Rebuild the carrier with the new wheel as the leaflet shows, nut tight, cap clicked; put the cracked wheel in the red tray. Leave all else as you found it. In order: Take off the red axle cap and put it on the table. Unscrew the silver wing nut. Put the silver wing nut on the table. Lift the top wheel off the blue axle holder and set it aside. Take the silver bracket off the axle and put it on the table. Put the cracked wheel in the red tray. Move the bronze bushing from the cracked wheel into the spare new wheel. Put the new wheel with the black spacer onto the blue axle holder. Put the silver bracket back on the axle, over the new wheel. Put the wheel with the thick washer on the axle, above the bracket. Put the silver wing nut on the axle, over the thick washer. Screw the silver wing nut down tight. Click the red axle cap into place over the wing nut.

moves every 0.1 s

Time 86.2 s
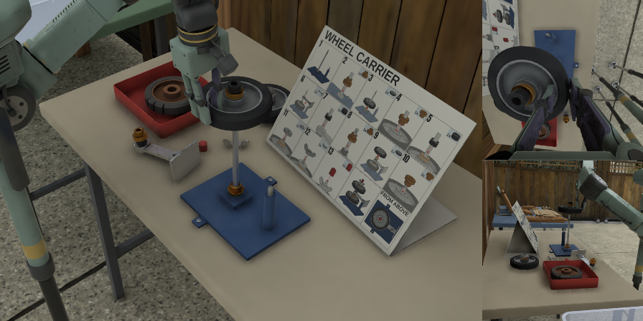C542 R486660468507600506423509437022e445630541

hold
hold
R500505500
R501513500
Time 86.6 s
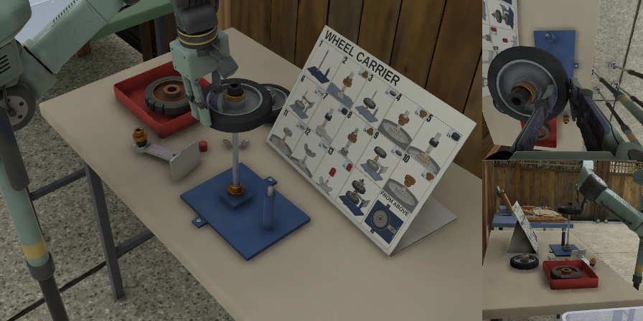C542 R486662468507600506423509437022e445630541

R501521500
R500525500
R500523500
R500519500
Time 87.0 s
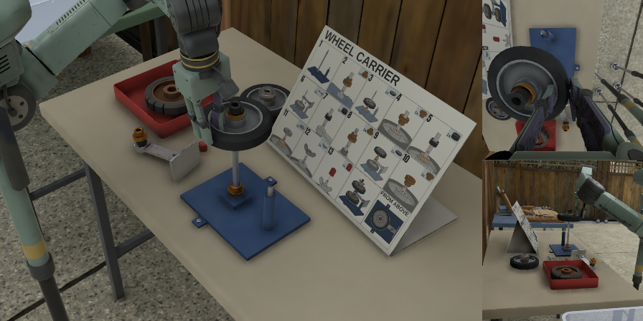C542 R487673468507600506423509437022e447634543

R499515500
R499512500
R500516500
R500523500
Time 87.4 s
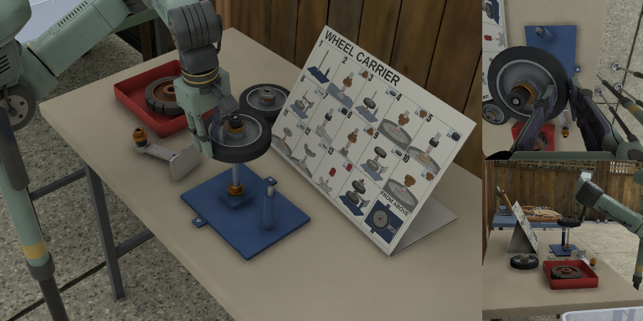C542 R487680468507600506423509437022e447637545

R500534500
R500542500
R500546500
R500544500
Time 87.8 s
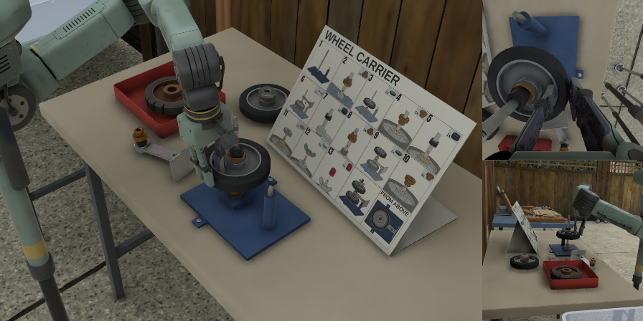C542 R487700468507600506422509438022e450645548

R500530500
R499520499
R500512500
R499509500
